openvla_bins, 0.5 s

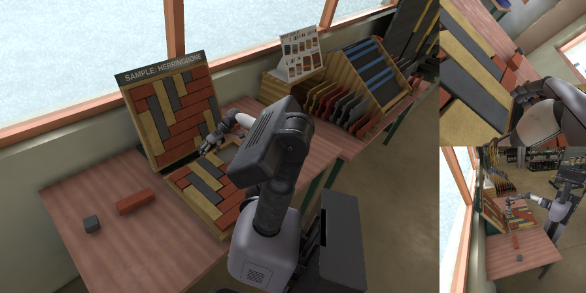R -43 31 1210, -23 81 54, -77 19 -60, 74, tips 13 -4 105, 18 82 106, 3 82 105, -10 83 103. Base. Camera 1720, 6 -75 -66

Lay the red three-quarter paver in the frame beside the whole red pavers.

70 144 104 131 190 162 234 128 128 128 128 128 128 128 128 128 128 128 128 128 128 128
